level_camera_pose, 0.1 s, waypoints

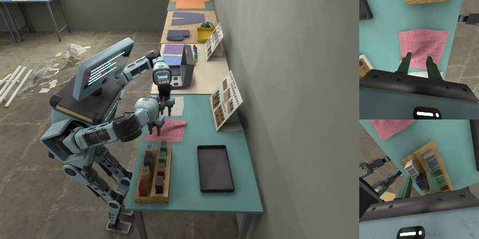R -160 960 1026, -1 100 -2, 94 0 -34, 38. L -105 961 1207, 0 100 0, -95 0 32, 39. Base. Camera 1975, -1 64 77, 100 2 0
R460740506499600498594500466038 L474740552500600500405500532039 B500500500

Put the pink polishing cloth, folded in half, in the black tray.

L474740552500600500405500531039 B508532521
